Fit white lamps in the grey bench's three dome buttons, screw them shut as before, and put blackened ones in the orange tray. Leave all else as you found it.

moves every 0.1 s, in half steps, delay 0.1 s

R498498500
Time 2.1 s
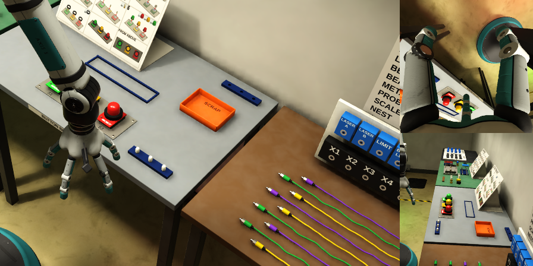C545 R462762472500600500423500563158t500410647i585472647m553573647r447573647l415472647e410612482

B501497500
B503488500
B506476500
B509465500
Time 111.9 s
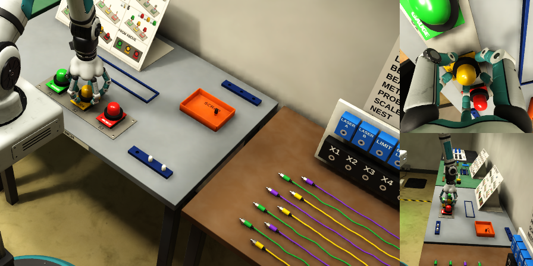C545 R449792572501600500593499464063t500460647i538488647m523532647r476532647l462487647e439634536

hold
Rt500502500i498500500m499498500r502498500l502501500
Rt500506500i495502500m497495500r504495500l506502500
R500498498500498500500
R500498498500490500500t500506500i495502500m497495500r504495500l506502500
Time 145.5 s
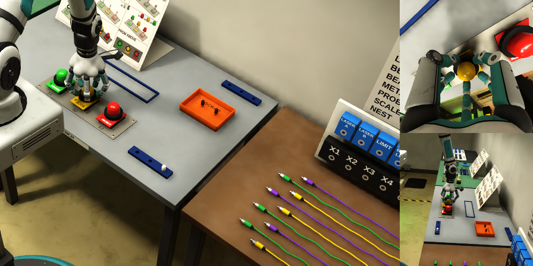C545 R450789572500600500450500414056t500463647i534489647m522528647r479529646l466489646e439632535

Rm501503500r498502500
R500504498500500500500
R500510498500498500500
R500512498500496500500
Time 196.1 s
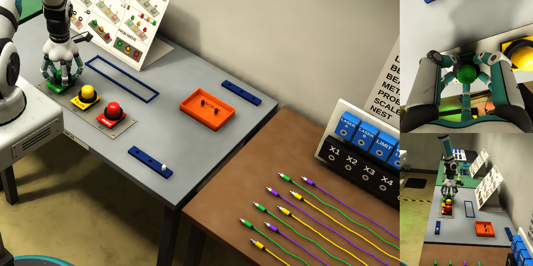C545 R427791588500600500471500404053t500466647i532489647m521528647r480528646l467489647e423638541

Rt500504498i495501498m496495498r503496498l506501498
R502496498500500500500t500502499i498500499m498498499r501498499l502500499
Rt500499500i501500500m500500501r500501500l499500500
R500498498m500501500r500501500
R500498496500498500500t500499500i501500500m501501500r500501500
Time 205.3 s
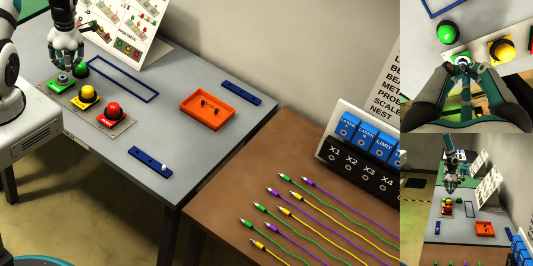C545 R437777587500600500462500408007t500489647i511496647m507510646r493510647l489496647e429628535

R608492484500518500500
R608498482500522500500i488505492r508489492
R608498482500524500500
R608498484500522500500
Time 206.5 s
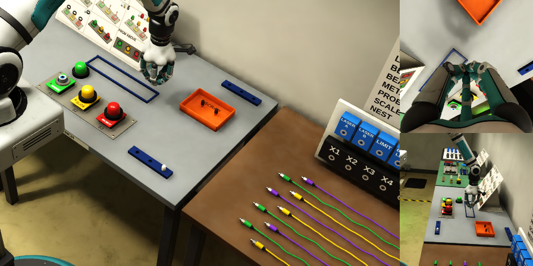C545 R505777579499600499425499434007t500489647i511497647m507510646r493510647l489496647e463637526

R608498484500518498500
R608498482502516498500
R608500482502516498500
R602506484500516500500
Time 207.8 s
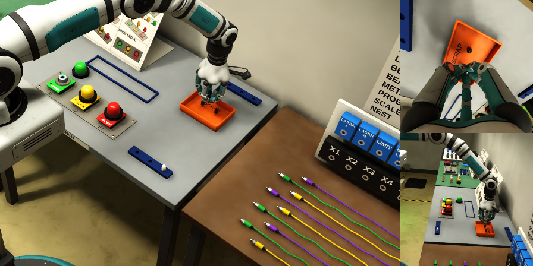C545 R545785574500600499409500458007t500489647i511497647m507510646r493510647l489496647e483663520

R500510496
R502532494
R502546494
R502544494
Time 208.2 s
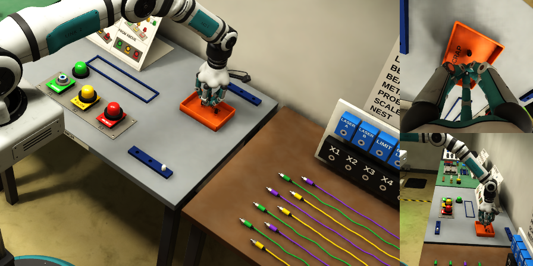C545 R546790574500600499409499458007t500489647i511497647m507510646r493510647l489496647e483666520

R502528494
hold
hold
R498500498m492491494r507489493l513504492
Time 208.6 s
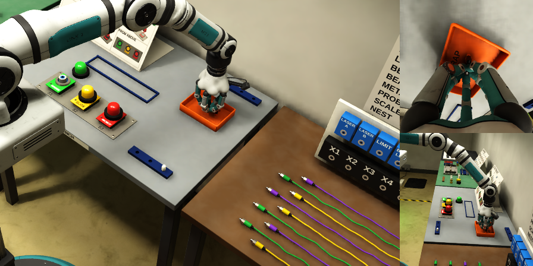C545 R546795573500600499409500458007t500489647i511497647m507510646r493510647l489496647e484671520

hold
Rt500505498i494503496m496495497r504494497l507502496
Rt500499500i500499500m500499500r501500500l500500501
Rm501500500r500501500l499500500
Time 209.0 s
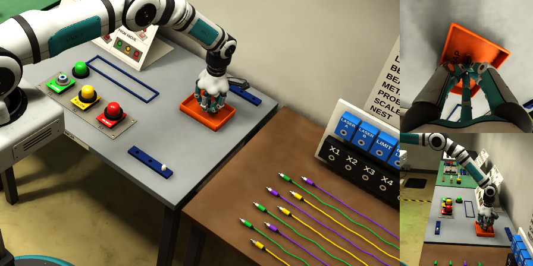C545 R546795573500600499409500458008t500488647i512496647m508510647r492510647l488496647e484671520

Ri501500500m500501500
Rt500500499m500501499r499501499l499500499
R498498498502502500500t500499499i501500499m501501499
Rt500495499i505499499m503504499r497504499l495498499
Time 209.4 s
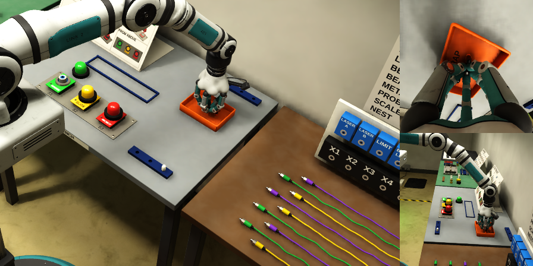C545 R546795574500600499409500459011t500487647i513496647m508511647r492511647l487496647e484672520

R500498498500502500500t500490500i508497500m505507500r495506500l492497500
R500494498t500489500i510497500m506509500r494508500l490497500
R500490498t500491501i509497501m506508501r494508501l491497501
R498474496t500495500i506498500m503505500
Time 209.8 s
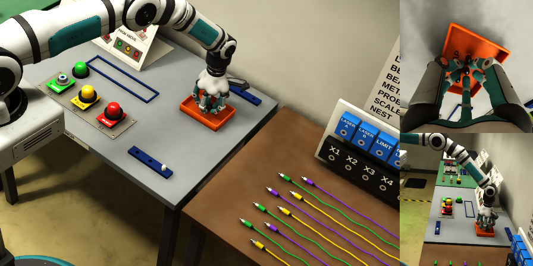C545 R546795573500600500408500460029t500477646i521493646m514518646r487518646l479493646e484671520

R496450492m501502500r498503500
R486442472
R470458438500502500500
R456478414500506500500
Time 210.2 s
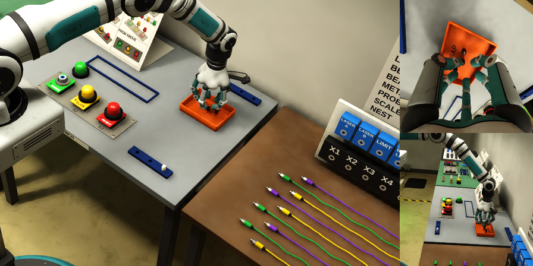C545 R543785567500600500408500460037t500473646i525492646m516522646r484522647l475492647e483656517

R452492406500508500500
R452500406500508502500
R452502406498508502500
R452502404498508500500
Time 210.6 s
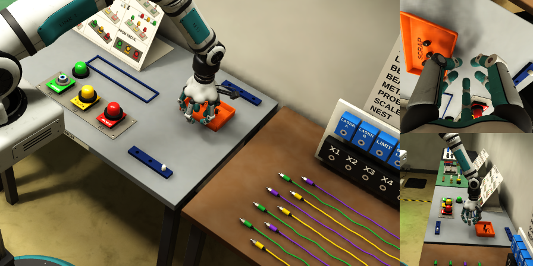C545 R533784547500600500406500466037t500473646i526492646m516522646r484522647l475492647e482641510

R452500404500508500500
R452500404500508502500
R452502406500508502500
R454502408498508500500
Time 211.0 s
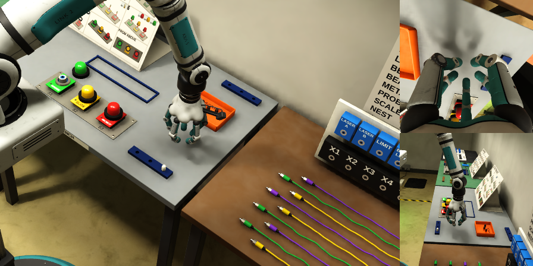C545 R523785526500600501404500472037t500473646i526492646m516522646r484522647l475492647e482632501

R456502412498508500500
R460500424500508500500
R468500438500508500500
R478500460498506500500
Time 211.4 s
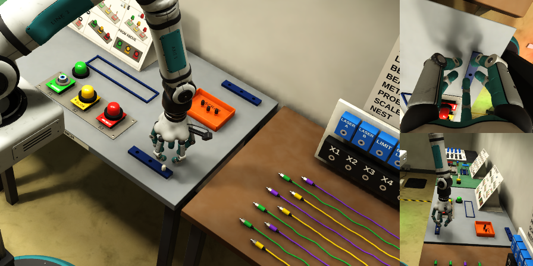C545 R515785509500600500403500478037t500473646i526492646m516522646r484522647l475492647e483627494

R490500482
R496498494
hold
hold
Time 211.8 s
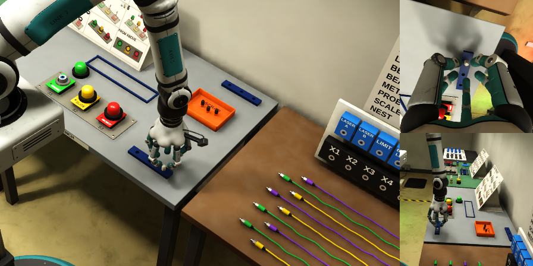C545 R514785507500600500402500479037t500473646i526492646m516522646r484522647l475492647e483627493

hold
hold
hold
R498500500
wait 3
R498512498t500503500i497501500m499498500r502497500l504502499
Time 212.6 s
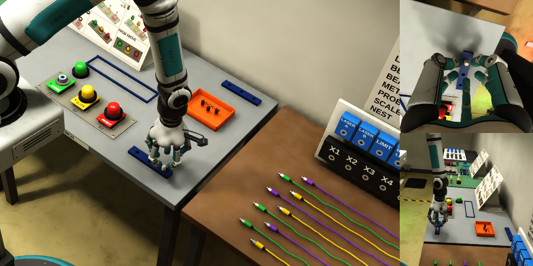C545 R514786507500600499402500479037t500473646i526492646m516522646r484522647l475492647e483627493

R498526498t500504500i496501500m498497500r503496500l506502499
R498532500t500504500i496501500m498497500
R498532500t500504500i496501500m497497500r503496500l504501500
R496526498t500504500i496501500m497497500r503496500l504501500
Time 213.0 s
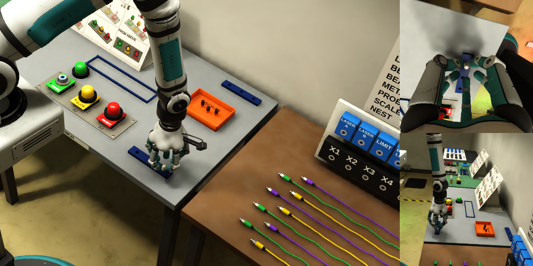C545 R513791507500600499402500479030t500477646i522493646m514519646r486518647l480494646e486632495

R496520498t500504500i496501500m497496500r503496500l504501500
Rt500504500i495501500m498496500r503496500l504501500
R500502500t500504500i495502500m498496500r503496500l504502500
Rt500504500i495502500m497496500r503496500l504502500
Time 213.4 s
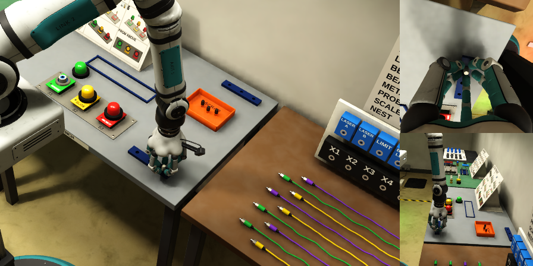C545 R513795507500600499402500479019t500483646i517494647m511515646r490514647l484495647e487635495

Rt500504500i495502500m497496500r504495500l505502500
Rt500505500i495502500m497496500r504495500l505501500
R498498498500498500500t500505500i495502500m497496500r504495499l505501500
Rt500501500i498501499m499499499r502497498l502501499
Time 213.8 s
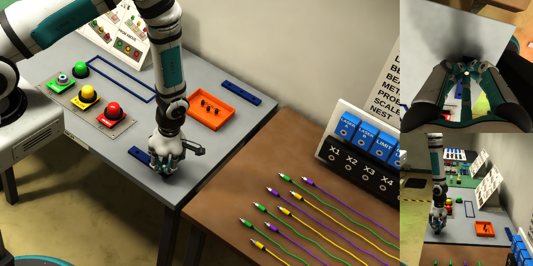C545 R513795507500600499402500479010t500487647i513496647m508511647r493510648l488496647e487635495

Rt500508495i487504491m492490492r509488491l513504492
Rt500515489i477507483m486481484r515480482l523507483
R500494500t500520486i471509477m483477479r518475476l528509477
R500466498
